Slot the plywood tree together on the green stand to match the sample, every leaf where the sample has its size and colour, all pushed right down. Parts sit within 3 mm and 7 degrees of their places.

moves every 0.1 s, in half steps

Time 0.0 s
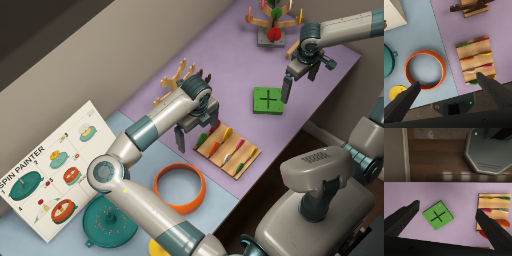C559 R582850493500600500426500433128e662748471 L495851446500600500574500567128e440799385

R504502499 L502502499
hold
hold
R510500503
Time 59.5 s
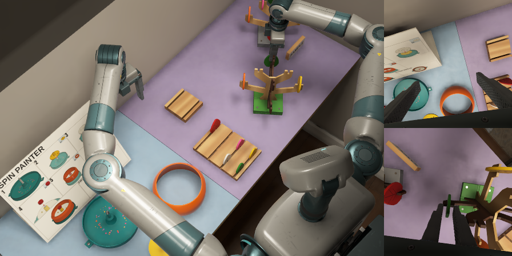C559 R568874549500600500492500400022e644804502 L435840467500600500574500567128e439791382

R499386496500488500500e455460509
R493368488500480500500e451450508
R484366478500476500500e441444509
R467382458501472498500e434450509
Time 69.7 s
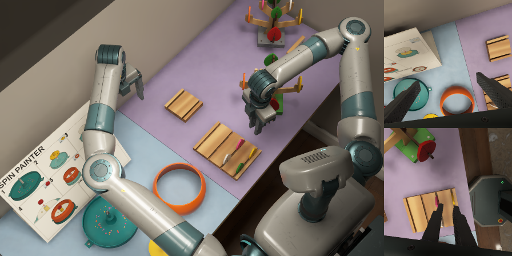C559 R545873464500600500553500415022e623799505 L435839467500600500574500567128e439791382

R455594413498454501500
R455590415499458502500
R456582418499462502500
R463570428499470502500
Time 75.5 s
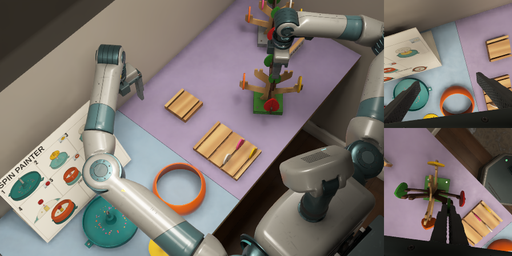C559 R564850509500600500492500400005e652796498 L435840467500600500574500567128e439791382

R502516499
R502516499
R502518499
R504516499
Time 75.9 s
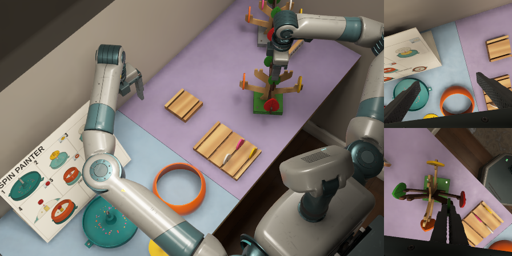C559 R564853509500600500492500400005e652797498 L435840467500600500574500567128e439790382

R504516499
R504516499
R502516499
R502516499
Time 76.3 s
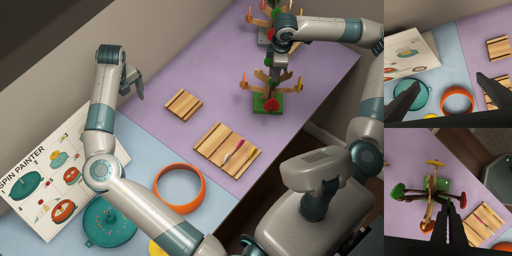C559 R564855509500600500492500400005e652798498 L435840467500600500574500567128e439791382

R502516499
R504516499
R504516499
hold
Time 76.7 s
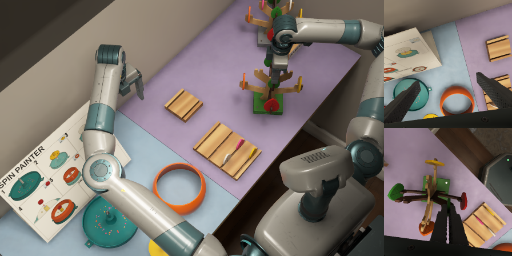C559 R564858509500600500492500400005e652799498 L435840467500600500574500567128e439791382

hold
hold
R502502501500500500517
hold
hold
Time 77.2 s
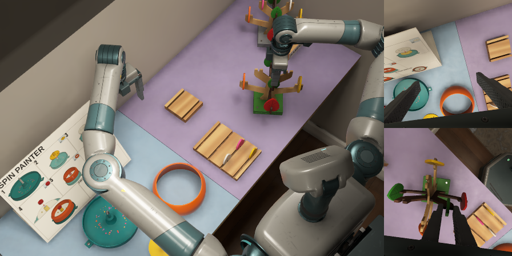C559 R564859509500600500492500400022e652800498 L435840467500600500574500567128e439791382

hold
R504498499
R504480499
R502456499500498500500e470480510
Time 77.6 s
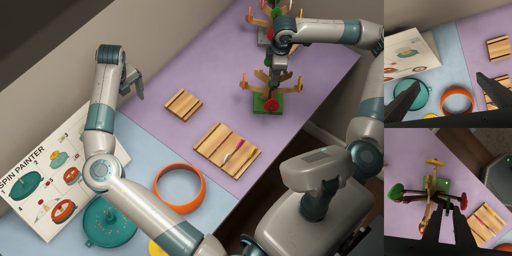C559 R564858509500600500492500400022e652799498 L435840467500600500574500567128e439791382

R499422496500492500500e464466510
R495400488500482500500e453456511
R485404474500476500500e446458513
R475432459500472500500e439464515
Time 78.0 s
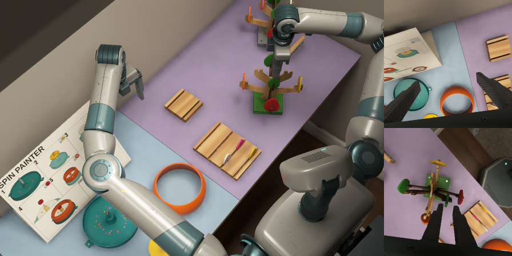C559 R564846508500600500498500400022e650793498 L435840467500600500574500567128e439790382

R461488442500468500500
R452538431500462500500
R449578428498456499500
R452600431498454499500
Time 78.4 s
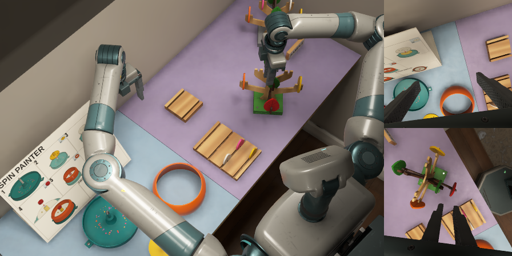C559 R555845497500600501520501402022e643792500 L435840467500600500574500567128e439790382

R457608437498452501500
R458612439499452502500e428540522
R460612440499452502500
R458614439499452502500
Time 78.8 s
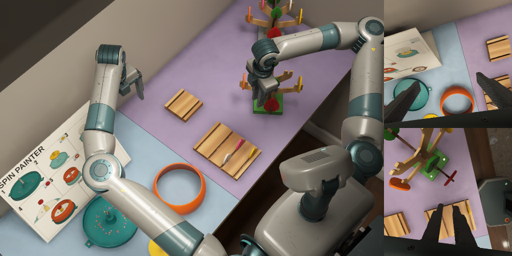C559 R548864487500600500546500411022e634798504 L435840467500600500574500567128e439790382

R459614437499454502500
R457614437499456502500
R459608437499460502500
R459598442499464502500
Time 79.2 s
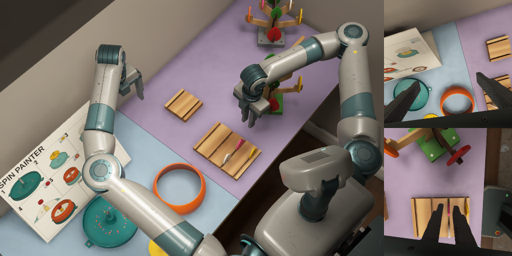C559 R540882477500600500568500426022e622807506 L435840467500600500574500567128e439790382

R468578453499472502500e422542503
R477558466499482502500e437534500
R489534480499490502500
hold
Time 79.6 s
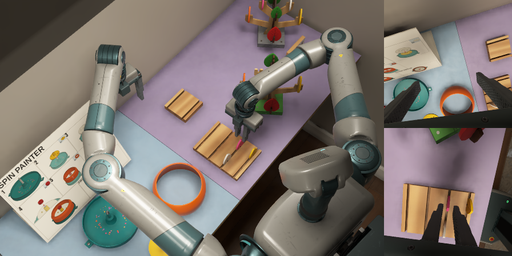C559 R535893471500600500577500436022e613812506 L435839467500600500574500567128e439790382

hold
hold
hold
R502520501
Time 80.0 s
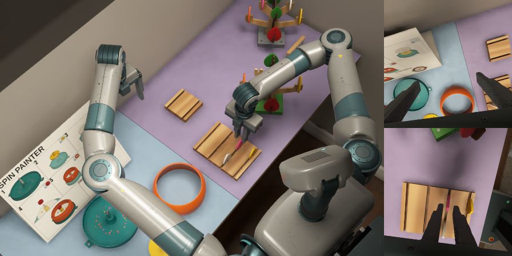C559 R535894470500600500577500436022e613813506 L435840467500600500574500567128e439790382

R502536501502500499500
R502548499
R502546499
R502532499
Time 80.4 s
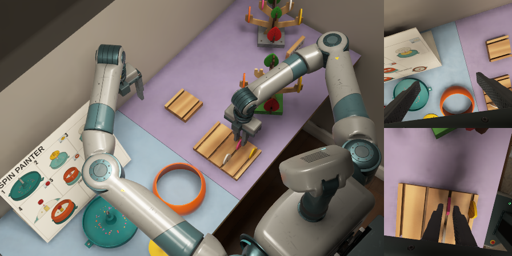C559 R535900470500600501577500436022e612816506 L435840467500600500574500567128e439790382

hold
hold
hold
R504502499499500502478
hold
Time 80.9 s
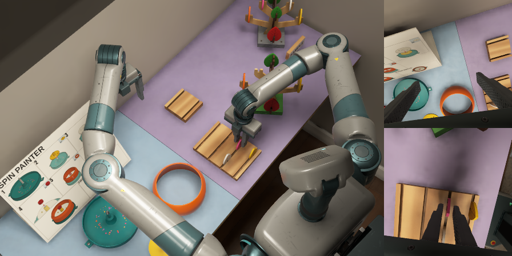C559 R535902470500600501577500436011e612818506 L435840467500600500574500567128e439790382

hold
hold
R502498499
R502482499
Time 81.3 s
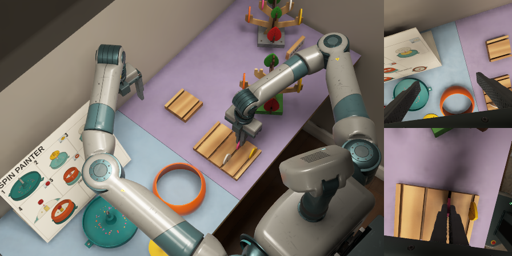C559 R535902470500600500577500436005e612818506 L435840467500600500574500567128e439790382

R503458503
R509428519500494500500
R515408540501486498500
R521400561500478500500e532442499
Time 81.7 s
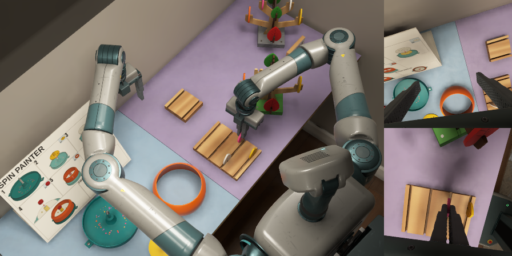C559 R536890474500600501580500440005e615812506 L435840467500600500574500567128e439790382

R527400577500474500500
R531402585498470499500
R531402589500468500500
R531402589500468500500
